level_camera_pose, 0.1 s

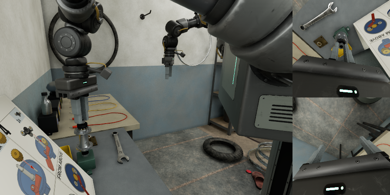R 145 138 1044, 0 100 0, -29 0 -96, 110. L -189 183 445, 0 100 0, -35 0 -94, 17. Camera 1146, 0 26 97, 100 -1 0
R536534511500600500471500404110 L453546361500600500465500406017

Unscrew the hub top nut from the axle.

L453546361500600500465500406027
